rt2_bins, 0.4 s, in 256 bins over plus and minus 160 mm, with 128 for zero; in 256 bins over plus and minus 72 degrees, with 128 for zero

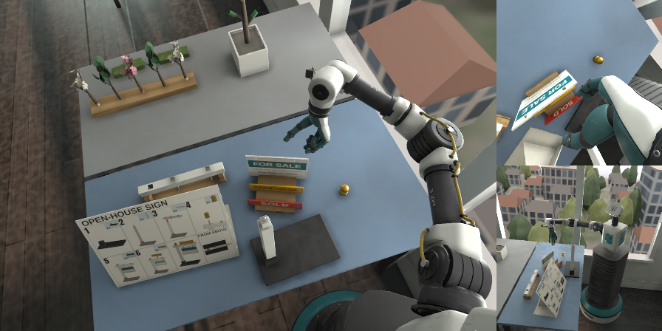R 409 -496 1017, 56 49 -67, -67 -22 -71, 74, tips 15 2 125, 23 91 125, 6 91 126, -10 40 66, -22 39 59. Base. Camera 303 25 1891, 23 -41 -88, -94 -32 -9

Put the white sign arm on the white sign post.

0 130 128 127 128 128 128 60 128 128 128 128 128 128 128 128 128 128 128 128 128 128 128 163 114 150
